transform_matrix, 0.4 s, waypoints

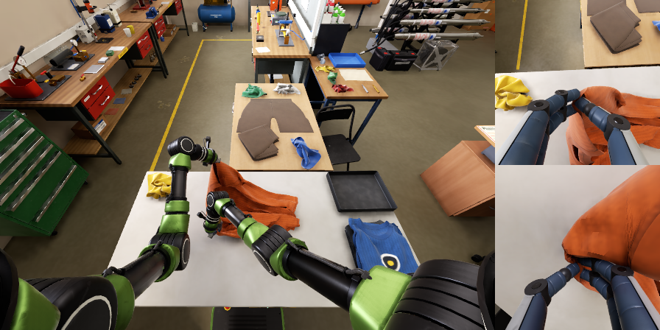R 434 158 101, 5 1 -100, 89 -44 4, 0, tips 0 -3 145, 12 9 145, -12 6 147. L 689 173 340, 50 0 -87, -12 -99 -7, 0, tips 0 4 145, 12 -5 147, -12 -4 146. Base. Head 0 52. Camera 110 2 1042, 62 0 -79, 0 -100 0
right matrix: 0.444 0.895 0.047 0.434 0.896 -0.445 0.005 0.158 0.026 0.040 -0.999 0.101; gripper: 0.000; thumb: 0.000 -0.003 0.145; index: 0.012 0.009 0.145; middle: -0.012 0.006 0.147
left matrix: 0.858 -0.121 0.500 0.689 -0.139 -0.990 -0.001 0.173 0.495 -0.069 -0.866 0.340; gripper: 0.000; thumb: 0.000 0.004 0.145; index: 0.012 -0.005 0.147; middle: -0.012 -0.004 0.146
base: 0.000 0.000 0.000
head: 0.001 0.901

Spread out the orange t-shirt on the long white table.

right matrix: 0.451 0.890 0.060 0.435 0.892 -0.453 0.008 0.154 0.034 0.050 -0.998 0.107; thumb: 0.000 0.025 0.125; index: 0.012 -0.012 0.134; middle: -0.012 -0.019 0.133
left matrix: 0.856 -0.111 0.504 0.689 -0.126 -0.992 -0.004 0.173 0.501 -0.060 -0.863 0.343; thumb: 0.000 -0.027 0.124; index: 0.012 0.021 0.132; middle: -0.012 0.019 0.132
head: 0.000 0.903
